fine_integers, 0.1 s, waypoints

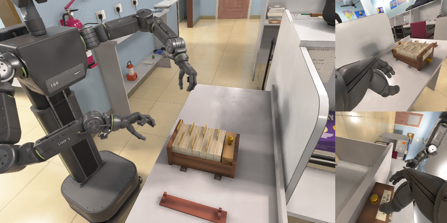R 552 -6 78, 84 15 -52, -10 99 13, 60, tips 12 3 104, 20 76 105, 6 76 105, -9 34 55, -18 32 50. L 584 247 140, 2 -43 -90, -99 15 -9, 28, tips 12 -19 104, 20 -59 105, 5 -59 106, -8 -34 55, -17 -32 50. Base. Camera 962 -442 598, -46 66 -59, 85 52 -8
55217,-637,7823,-247,21273,2011,5987,1247,327,10430,2021,7581,10496,566,7567,10496,-869,3403,5508,-1790,3243,4952,58427,24728,14031,18249,-21578,5021,2750,1228,-1915,10426,1971,-5919,10489,500,-5932,10561,-800,-3396,5505,-1747,-3249,5004,0,0,0

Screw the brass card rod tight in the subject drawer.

54088,-890,8685,-265,21307,2004,5996,1252,311,10429,2027,7601,10494,573,7553,10477,-885,3407,5512,-1732,3259,4860,58493,24732,14007,18422,-21481,4995,2846,1239,-1840,10425,1967,-5876,10490,498,-5937,10558,-805,-3386,5467,-1806,-3252,4933,18,-13,-1
